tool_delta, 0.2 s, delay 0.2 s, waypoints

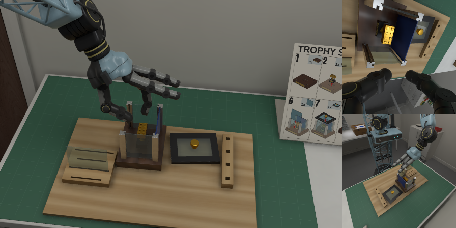R -70 756 788, 47 86 -21, 88 -45 13, 24, tips 0 -25 176, 30 124 157, 0 22 178, -30 121 160. Camera 963, 2 70 72, 100 -3 0

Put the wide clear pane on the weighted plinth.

R482453481503533449486t500508498i500500501m500490498r500504496
